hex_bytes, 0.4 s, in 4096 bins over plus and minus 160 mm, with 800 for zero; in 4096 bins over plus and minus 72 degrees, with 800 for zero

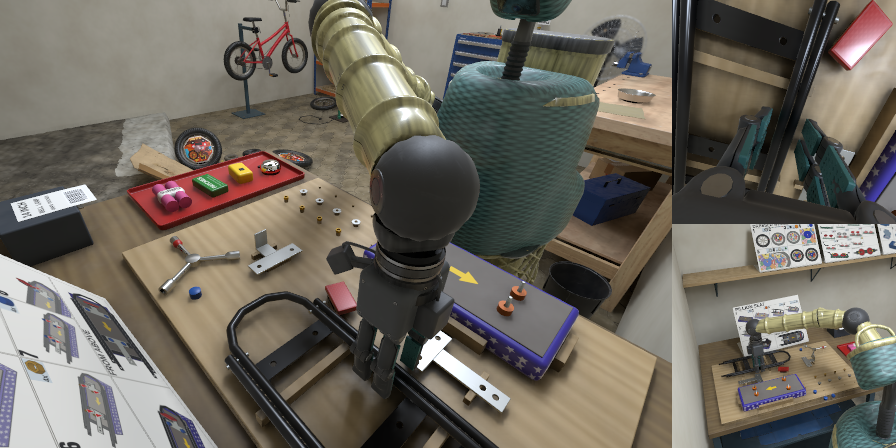R 79 366 255, 0 100 -1, 72 1 70, 42. Camera 415, 3 56 83, 100 -5 0

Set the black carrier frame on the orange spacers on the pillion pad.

80180681C800800800E4C
